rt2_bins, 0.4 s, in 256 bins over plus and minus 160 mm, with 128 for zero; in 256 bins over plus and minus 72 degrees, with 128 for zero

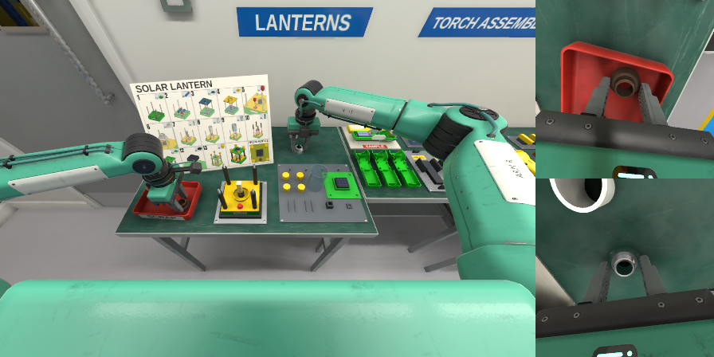R 676 -125 26, 0 1 -100, -1 -100 -1, 40. L 415 272 29, 1 0 -100, -100 -1 -1, 40. Base. Head 0 52. Camera 130 1 514, 61 0 -79, 0 -100 0

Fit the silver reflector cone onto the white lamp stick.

0 128 128 128 128 128 128 254 128 128 128 128 128 128 163 128 128 128 128 128
